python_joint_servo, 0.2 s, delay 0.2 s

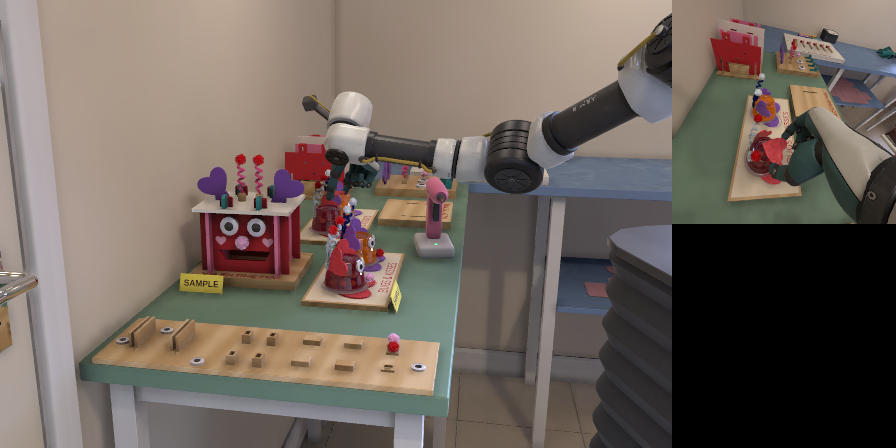R joints 30 50 59 0 -88 115, 393 -757 102, 30 -27 -92, -67 -74 0, 27, tips 15 18 125, 15 76 126, 6 44 73, -9 40 65, -22 39 59. Torso joints 360. Base. Camera 625 687 434, -15 -95 -27, -99 15 0
arm.servo_j([0.519, 0.866, 1.024, -0.004, -1.533, 2.009])
arm.gripper.move(0.027)
arm.move_thumb(0.015, 0.018, 0.125)
arm.move_index(0.015, 0.076, 0.126)
arm.move_middle(0.006, 0.044, 0.073)
arm.move_ring(-0.009, 0.040, 0.065)
arm.move_little(-0.022, 0.039, 0.059)
torso.move(0.360)
base.move(0.000, 0.000, 0.000)

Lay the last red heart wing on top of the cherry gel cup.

arm.servo_j([0.518, 0.845, 1.005, -0.048, -1.514, 2.017])
arm.gripper.move(0.024)
arm.move_thumb(0.015, 0.019, 0.125)
arm.move_index(0.015, 0.074, 0.126)
arm.move_little(-0.021, 0.039, 0.059)
